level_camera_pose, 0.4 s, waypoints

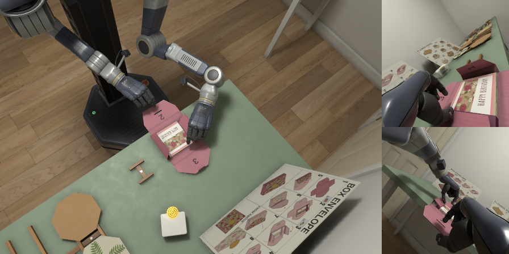R -79 964 486, 48 82 -31, 69 -58 -45, 15, tips 15 26 124, 15 68 125, 6 44 75, -10 41 66, -21 39 59. L 77 949 343, -16 86 -48, 27 51 82, 15, tips 13 -26 124, 15 -68 125, 6 -43 74, -10 -40 66, -22 -39 60. Base. Camera 985, 8 92 38, 100 -8 0
R480741372548582469569442455015t500500500i500500500m500500500r500500500l500500500 L519737336484586452527551582015t500500500i500500500m500500500r500500500l500500500 B500500500

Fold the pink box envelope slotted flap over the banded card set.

R481743370547582468569443455015i499500500m500500501 L520740336484587453527550582038t500523500
